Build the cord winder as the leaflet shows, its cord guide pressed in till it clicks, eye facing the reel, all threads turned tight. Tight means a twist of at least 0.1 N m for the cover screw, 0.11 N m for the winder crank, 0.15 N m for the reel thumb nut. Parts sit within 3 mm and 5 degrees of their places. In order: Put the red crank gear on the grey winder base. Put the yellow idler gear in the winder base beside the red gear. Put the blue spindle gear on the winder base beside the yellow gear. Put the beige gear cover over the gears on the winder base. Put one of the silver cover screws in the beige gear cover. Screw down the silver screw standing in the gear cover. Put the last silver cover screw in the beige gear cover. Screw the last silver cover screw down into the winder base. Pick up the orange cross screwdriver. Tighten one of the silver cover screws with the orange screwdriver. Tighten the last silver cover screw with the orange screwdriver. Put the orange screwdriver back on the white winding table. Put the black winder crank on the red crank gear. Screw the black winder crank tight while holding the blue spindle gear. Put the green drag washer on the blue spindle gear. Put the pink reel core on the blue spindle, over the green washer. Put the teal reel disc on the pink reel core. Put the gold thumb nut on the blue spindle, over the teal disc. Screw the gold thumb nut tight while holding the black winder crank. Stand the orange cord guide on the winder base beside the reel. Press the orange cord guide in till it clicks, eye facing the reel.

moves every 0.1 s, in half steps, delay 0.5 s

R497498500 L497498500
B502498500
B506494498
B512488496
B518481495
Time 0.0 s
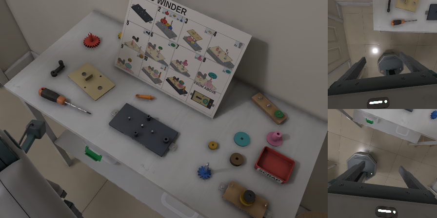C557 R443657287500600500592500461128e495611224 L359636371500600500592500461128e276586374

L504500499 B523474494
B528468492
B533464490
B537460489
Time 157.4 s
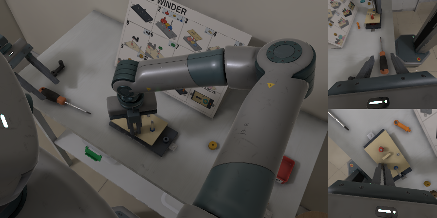C557 R481702357500600500600500491009e557603337 L408698392563572471459500409062e310611360

R499498498501654502500
R499498498501654502500
R499498498501654502500
R500498500503654500500e503520498
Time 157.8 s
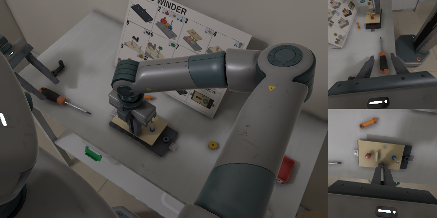C557 R481702357500600500569500427009e558606337 L408698392563572471459500409062e310610361

R500498500503654500500
R500498500502654499500
R500498500501654502500e500522497
R500498500501652502500
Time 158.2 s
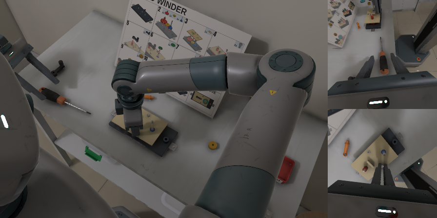C557 R481702357500600500492500400009e559610336 L408698392563572471459500409062e310611360

R500498500503652500500
R500498500502654499500
R500498500502654499500
R500498500502654499500e500528497
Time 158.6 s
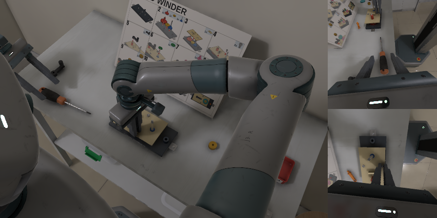C557 R481702357501600500421500439009e560613336 L408698392563572471459500409062e310611361

R500498497501654502500
R500498497501654502500
R499498498501656502500e504526495
R499498498500648500500
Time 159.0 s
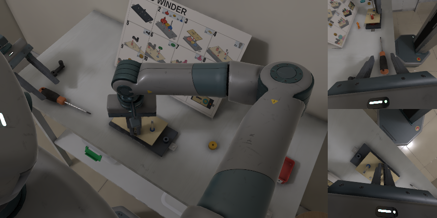C557 R481702357501600500404501527009e561617335 L408698392563572471459500409062e310610361

R499498498500610500500
hold
hold
hold
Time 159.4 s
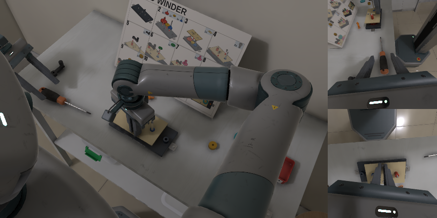C557 R481702357500600500446500584009e562622334 L408698392563572471459500409062e310610361

hold
hold
R500498500500500500511 L500512497
L500526497500500497500
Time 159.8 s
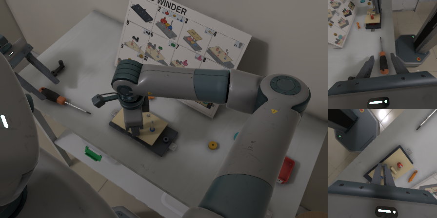C557 R481702357500600500489500599009e562624334 L408698392563572471459500409062e310611360

L499540498
R500496497 L499546498
R504476495 L500542497
R511452492 L500534497
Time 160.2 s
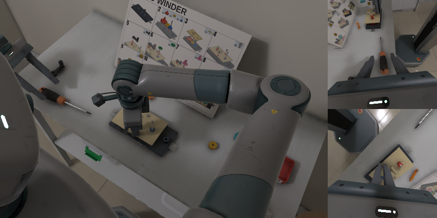C557 R481702357500600500491500600019e562624334 L408699392563572471459500409062e310611361

R534420486 L500520497
R558398479 L500510497
R592394467
R616402460 L500498497500500500460
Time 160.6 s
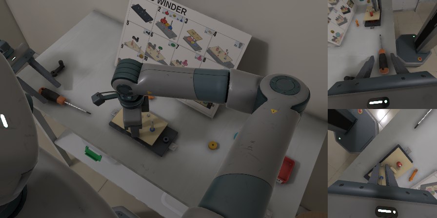C557 R481701357500600500490500600020e562624334 L408705392564571471459500409062e311612364

R636420454 L500498497500500500460
R646438451e615456382 L500498497500500500460
R652454449e610466371 L500498497500500500490
R656466447e603476362 L500498497500500500490
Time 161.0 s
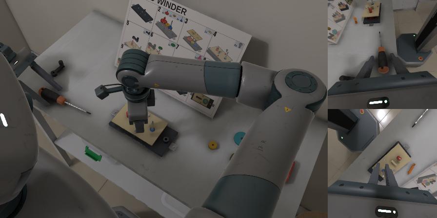C557 R490685354500600500490500600020e569615329 L408708392564571471459500409061e312612365

R657478446e596484352 L502498499500500500490e502500503
R659486445
R659496445
R659500445
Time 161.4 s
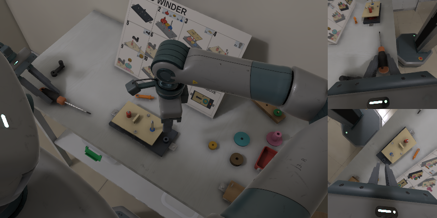C557 R510677348500600500490500600020e587607312 L408708392564571471459500409032e312612365

R660508446
R660516446e543512345
R656524447e531510356
R645532449
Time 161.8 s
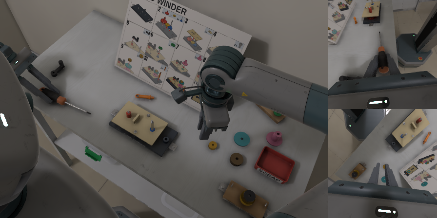C557 R535674340500600500490500600020e602605288 L408708392564571471458500409032e313612365

R618534459
R587534468
R552524480 L499498498
R526514489 L499498498
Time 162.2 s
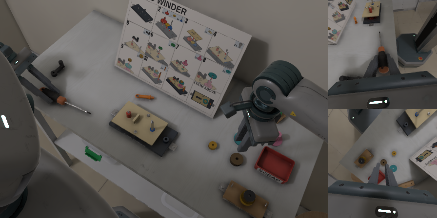C557 R563677331499600500490500600020e610607263 L408708392564571471459500409032e313612366

hold
hold
hold
hold
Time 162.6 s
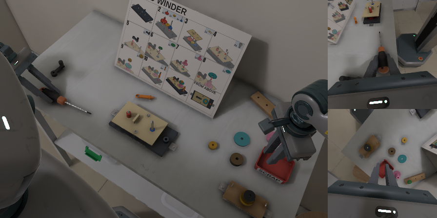C557 R576681327499600500490500600020e612610250 L408708392564571471459500409032e313612365

hold
hold
L499498498
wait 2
L500474497501502502500
L506448498503510505500
L524414500510536515500
L544392503517564525500
L570386512529588534500
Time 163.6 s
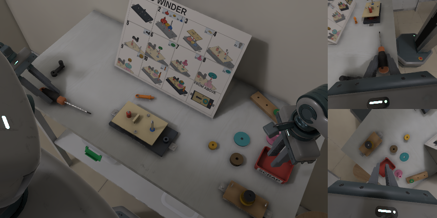C557 R577682327500600500490500600020e612610249 L408708392564571471459500409032e313612365

L588390521538602537500
L606398526546612534500e663484669
Re502496503 L619406527554618528500e688468666
L628414525560622519500e698456647
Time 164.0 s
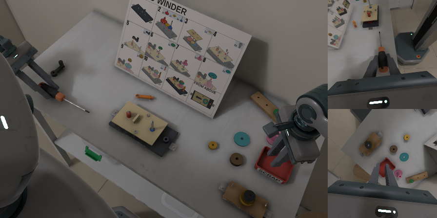C557 R577682326500600500490500600020e612610249 L412696392552577463441501420032e314611367

L633422519563624510500e696444619
L637428511564626497500
L639436500562626488500
L640440487559626476500
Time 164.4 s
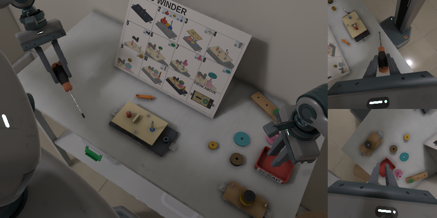C557 R577682327500600499490501600020e612610249 L429681397513593465405501468032e335610391

L641446474553626468500
L637452458546628458500e550490516
L632456444539628451500e519502506
L624462426529628443500e484526499
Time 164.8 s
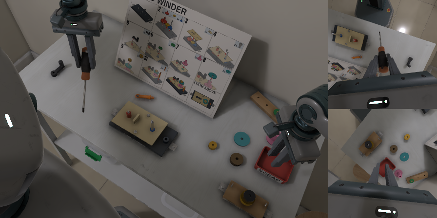C557 R577682327500600500490500600020e612609249 L450670399499600496407501536032e363602408

L615468410518626439500e465542492
L598476402508620438500e453556489
L579484400499612442500e459562490
L560498414496590452500e470556492
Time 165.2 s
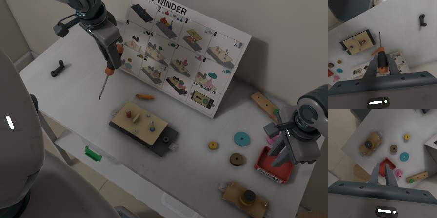C557 R577682327500600500490500600020e612609249 L469663394521597514445500583032e375599412

L540514435492564464500e484552494
L525518458494538477500e493542497
L511514478e499528498
Le500510500
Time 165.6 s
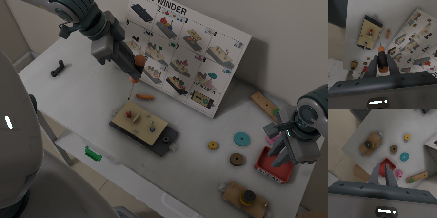C557 R577682327500600500490500600020e612609249 L487660378555583491516500599032e370605411

L499502496
hold
hold
hold
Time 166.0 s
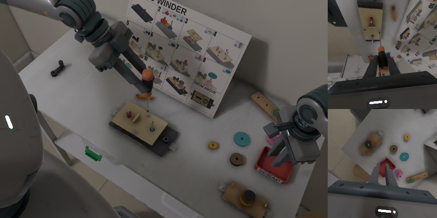C557 R577682327500600500490500600020e612609249 L492662371561575476537500593032e368612410

hold
hold
hold
L496500498
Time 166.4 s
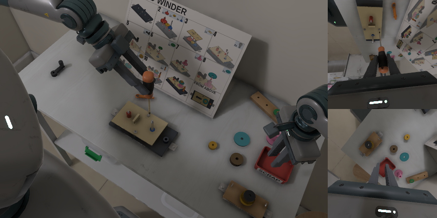C557 R577682327500600500490500600020e612609249 L492662371562575475538500593032e368612410

hold
hold
hold
L496502501500508500500
L492506503499512498500
L492506503499512498500
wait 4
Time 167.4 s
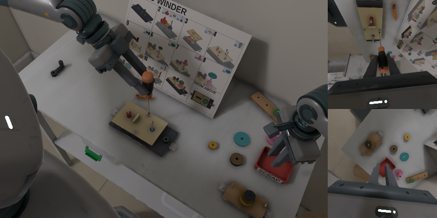C557 R577682327500600500490500600020e612609249 L491663371561575473540500591032e368613410

hold
L499502498
L499506498
L499510498
L497510500
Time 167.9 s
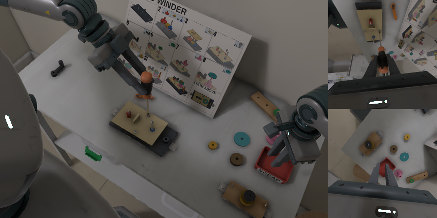C557 R577682327500600500490500600020e612609249 L491664372560574471543500590032e367613410

L497510500
L499510498
L499510498501500502500
hold
L499510498
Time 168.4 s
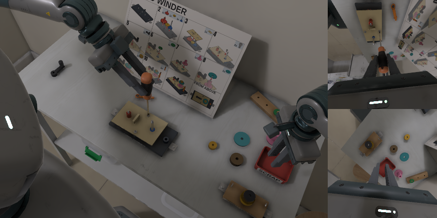C557 R577682327500600500490500600020e612609249 L491665372560574471543500590032e367614410

hold
hold
hold
L499510498501502502500
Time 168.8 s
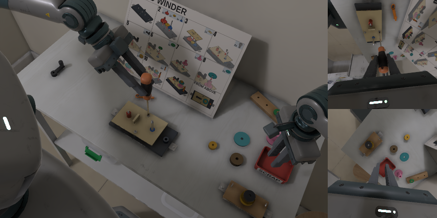C557 R577682326500600500490500600020e612609249 L491665372561574471543500590032e367614410

L499510498501514502500
L499510498501528502500
L499510498501540502500
L498510497501546502500
L498510497501548502500
L497508495503550500500
L497508495503550500500
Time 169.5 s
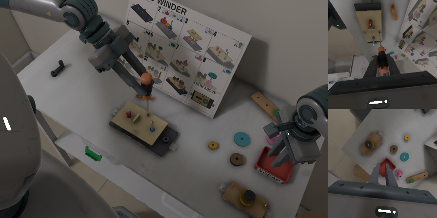C557 R577682326500600500490500600020e612609249 L491665372558574466551500586032e368615410

L497508495503550500500e559508515
L497508495501550502500
L495508496501552502500
L495508496501552502500
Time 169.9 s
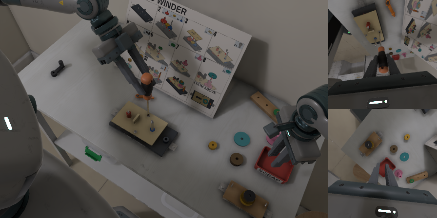C557 R577682326500600500490500600020e612609249 L491666372547574452571500570032e373616412

L495508496500550500500
L495508496500538500500
hold
hold
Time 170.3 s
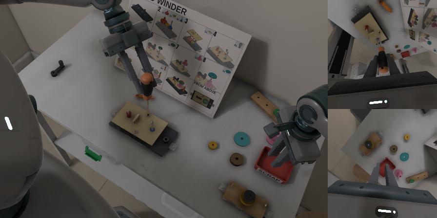C557 R577682326500600500490500600020e612609249 L490666372535574443585500553032e382617414

hold
hold
hold
L498508497501492502500
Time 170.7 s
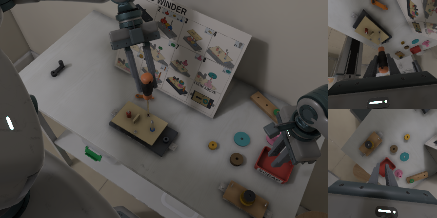C557 R577682327500600500490500600020e612609249 L490665372523574437594500534032e390619415

L498506497501480502500
L498502497501470502500
L498494497501466502500
L498482497501472502500
L495468493501480502500e476476497
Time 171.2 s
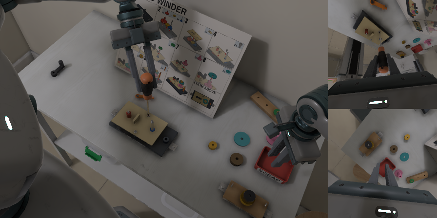C557 R577682326500600500490500600020e612609249 L490666372523574437594499533032e390619415

L484454474498484501500e471468496
L473452451500484500500
L456466423499484498500
L448488409500484500500
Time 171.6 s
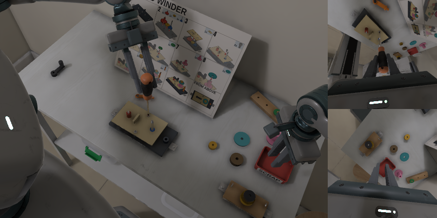C557 R577682327500600500490500600020e612609249 L490665371531575441589499546032e383618414

L455512422499486498500
L469528446
L483526473
L492516489498498501500
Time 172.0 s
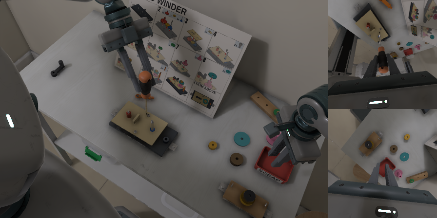C557 R577682327500600500490500600020e612609249 L487659366537575445583500556032e378613413

L497506495
hold
hold
hold
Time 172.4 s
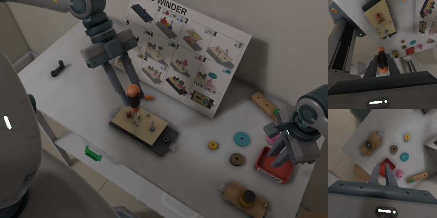C557 R577682326500600500490500600020e612609249 L482661356541575448580499561032e372614411

hold
L497504502502500496500
L495508503504500495500
L495508503504500495500
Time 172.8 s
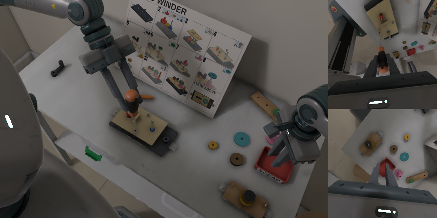C557 R577682327500600500490500600020e612609249 L481663355541575447579500561032e371614411

hold
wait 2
L500502500
L502504499
L502508499
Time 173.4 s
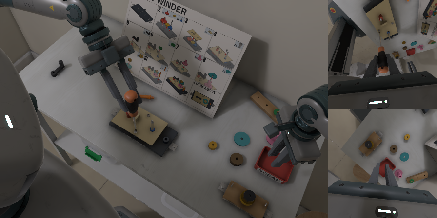C557 R577682327500600500490500600020e612609249 L481664356542575448579497561032e370615411

L499510498
L499512498
L499514498
L499514498
hold
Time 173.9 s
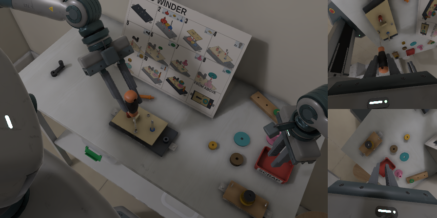C557 R577682327500600500490500600020e612609249 L481665356542575449579497561032e370616411

hold
L499512498
L498510497503502500500
L498510497503516500500
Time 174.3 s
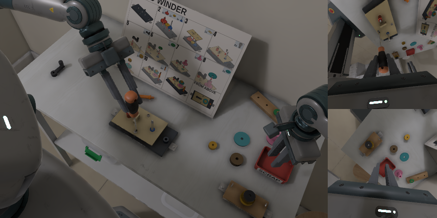C557 R577682326500600500490500600020e612609249 L481665356543574448579497561032e370616411

L498510497503530500500e540502511
L499510496501542502500
L498510497501546502500
L498510497502548499500
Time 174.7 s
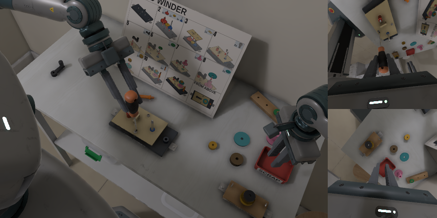C557 R577682326500600500490500600020e612609249 L481665356543574448579497561032e370616410

L497510495502550499500
L497510495502550499500
L497510495502550499500
L498510497500550500500
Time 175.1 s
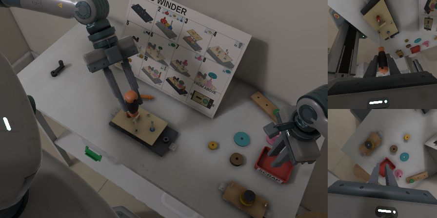C557 R577682327500600500490500600020e612609249 L481665356530574440590498543032e376616412

L498510497500550500500
L497510495502550499500e578502506
L497510495502548499500
L497510495502536499500
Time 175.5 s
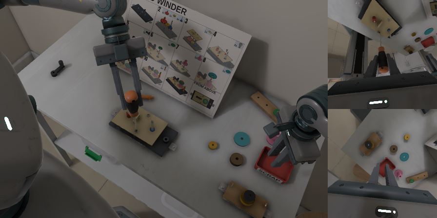C557 R577682326500600500490500600020e612609249 L481665356514575435598497518032e386618415

hold
hold
hold
hold
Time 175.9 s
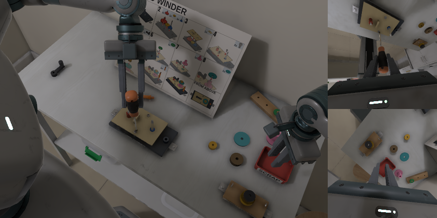C557 R577682327500600500490500600020e612609249 L481665356498575433600498495032e398618416

hold
L496510498499516498500
L496510498500532500500
L496510498500546500500
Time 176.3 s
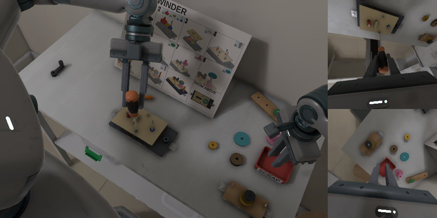C557 R577682326500600500490500600020e612609249 L481665356492575434599498486032e402618416

L498510497500548500500
L495510496502536499500
L495510496
L495510496500510497500
hold
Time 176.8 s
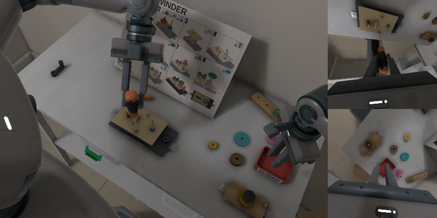C557 R577682326500600500490500600020e612609249 L481665356487574435597497477032e408618416

hold
hold
L496510498499516498500
L496510498499532498500
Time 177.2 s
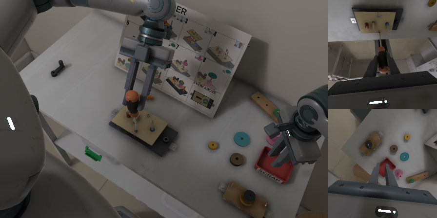C557 R577682326500600500490500600020e612609249 L481665356475575438592498460032e415618415

L496510498500544500500e562500491
L496510498500546500500e568488489
L495510496502536499500e550484492
hold
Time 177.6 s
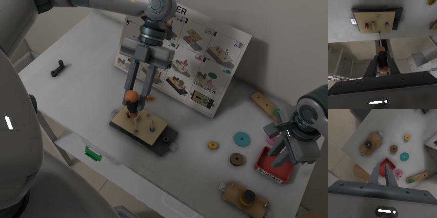C557 R577682326500600500490500600020e612609249 L481665356474574439591498459032e416618415

hold
L494510499
hold
hold
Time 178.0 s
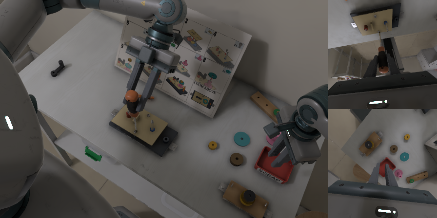C557 R577682326500600500490500600020e612609249 L481665356461574445580498440032e425616414

L496510498500488500500
L495508496499474498500
L495502496500466497500
L495492496500464497500
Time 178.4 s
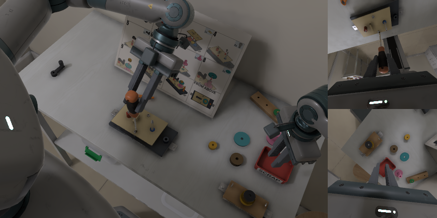C557 R577682326500600500490500600020e612609249 L480665356458575448576498435032e427615414

L497476495502470499500
L498460497500472500500
L500460493501452502500e433476508
L501472492500422503500e386478509
